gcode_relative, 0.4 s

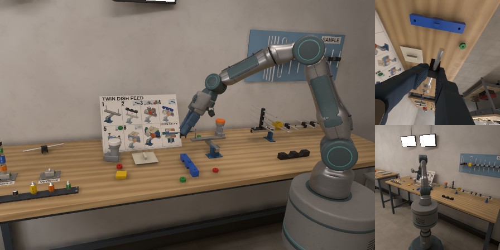R 552 342 198, 26 44 -86, -86 51 0, 20. Base. Camera -308 1120 631, 69 -64 -33, -66 -75 5

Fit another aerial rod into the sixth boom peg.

G91 G1 X-12.7 Y-96.0 Z18.7 A0.0 B0.1 C-5.9 S10.7
